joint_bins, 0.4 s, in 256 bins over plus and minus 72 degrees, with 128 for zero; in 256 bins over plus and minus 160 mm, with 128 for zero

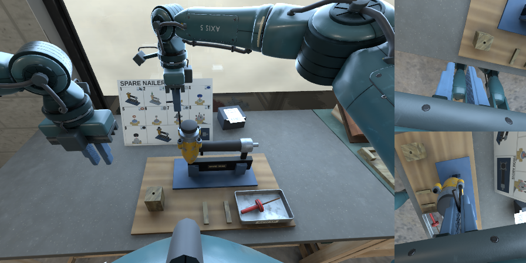R joints 109 -1 -105 57 -65 88 142, 530 32 315, -1 0 -100, 100 5 -1, 4. L joints 117 54 -107 124 -75 85 -114, 365 201 288, 1 -1 -100, -1 -100 1, 19. Torso joints 458. Base. Head -3 42. Camera 112 -4 592, 74 -4 -67, -5 -100 0

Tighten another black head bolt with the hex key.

124 129 135 130 121 132 48 1 128 128 128 128 128 128 128 45 128 128 128 128 128 128
